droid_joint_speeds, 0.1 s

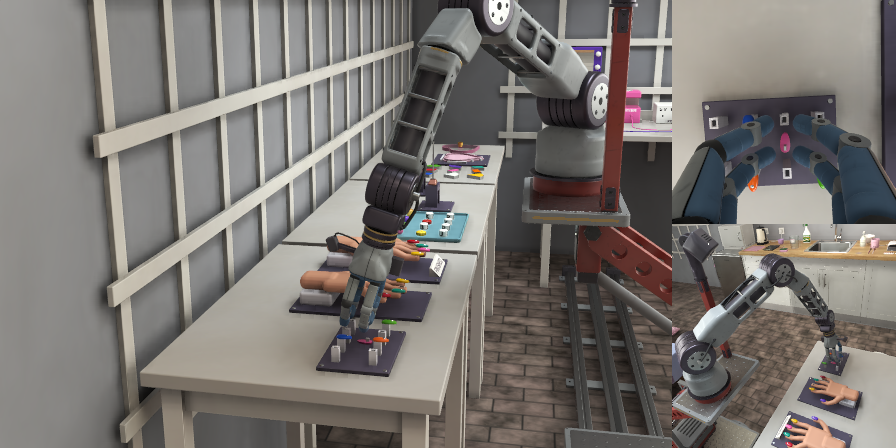R joints -58 56 92 150 -27 -4, 615 512 57, 26 -1 -97, -3 -100 0, 19, tips 18 -17 147, 18 17 147, -18 17 146, -18 -17 146. Torso joints 500. Camera 324 1876 606, 23 -94 -26, -97 -23 -2

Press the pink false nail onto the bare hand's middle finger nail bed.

[0.01, 0.08, -0.02, -0.07, 0.06, 0.07, 0.85, 0.000, 0.000, 0.000, 0.000, 0.000, 0.000, 0.000, 0.000, 0.000, 0.000, 0.000, 0.000, 0.000]
